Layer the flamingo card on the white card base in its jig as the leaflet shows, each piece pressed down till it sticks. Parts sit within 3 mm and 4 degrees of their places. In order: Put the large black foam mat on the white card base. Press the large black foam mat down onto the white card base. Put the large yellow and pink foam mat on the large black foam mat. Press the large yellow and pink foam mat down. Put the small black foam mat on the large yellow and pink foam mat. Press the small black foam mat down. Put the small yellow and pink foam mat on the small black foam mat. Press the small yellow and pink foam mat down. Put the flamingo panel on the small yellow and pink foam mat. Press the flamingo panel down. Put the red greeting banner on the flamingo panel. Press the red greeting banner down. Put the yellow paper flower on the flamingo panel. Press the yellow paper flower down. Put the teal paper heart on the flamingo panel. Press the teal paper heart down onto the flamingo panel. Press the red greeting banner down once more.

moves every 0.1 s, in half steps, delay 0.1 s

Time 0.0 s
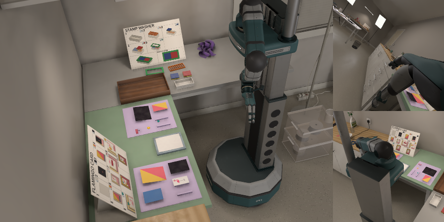C542 R586805569499588452487452413096t515488623i521606624m504606625e581708559

hold
R502494492500498500500
R507488476500496500500
R513478454500494500500
R521468434502490499500
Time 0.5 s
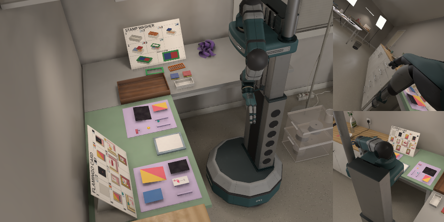C542 R587804566499588452489452413096t515488623i521606624m504606625e582705558

R520470441502492499500
R510484469
hold
hold
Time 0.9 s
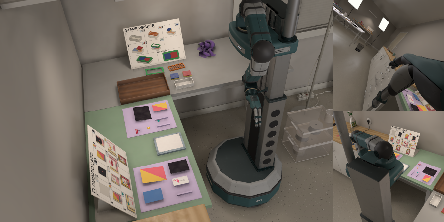C542 R590799556502588453493453412096t515488623i521606624m504606625e586693556

hold
hold
R501498481
R500498459
R499496432
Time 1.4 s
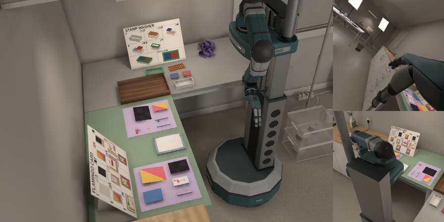C542 R590799555502588453493453412096t515488623i521606624m504606625e586692555

R497492411
R497482399501502497500
R499470398502504492500
R504454404501506486500
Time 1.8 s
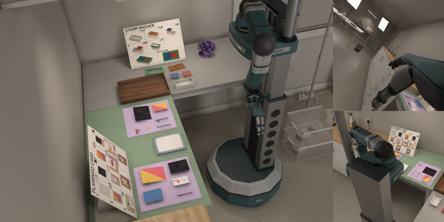C542 R590797538503588453492453412096t515488623i521606624m504606625e586682555

R514440413501506481500
R528432423500506475500
R540428432500506470500
R551424447501506468500
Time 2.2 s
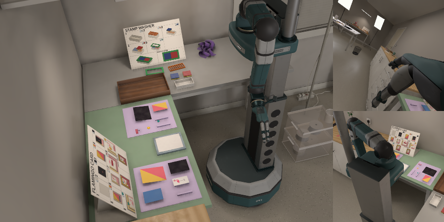C542 R593786518513587453482456412096t515488623i521606624m504606625e588665557

R558422459502504467500
R563420470503502469500
R566420480503502469500
R567418486503502469500
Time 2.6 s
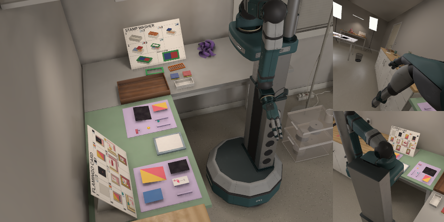C542 R606769509531583454469463412096t515488623i521606624m504606625e595649562

R567418489505502468500
R568418495505502468500
R568416499507502467500
R567416506508502468500
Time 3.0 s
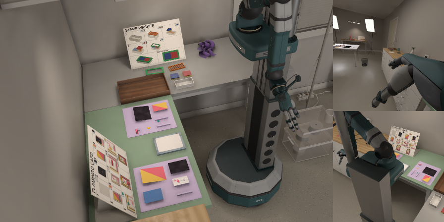C542 R620751506549575456460474412096t515488623i521606624m504606625e601635571

R565416510508502468500
R563420516509502470500
R560426517510502472500
R547440515508502477500
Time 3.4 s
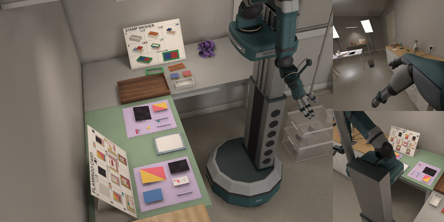C542 R634733508564564458454490412096t515488623i521606624m504606625e605621583

R532458512505502484500
R517478507502500492500
R507492501501500497500
R503500501
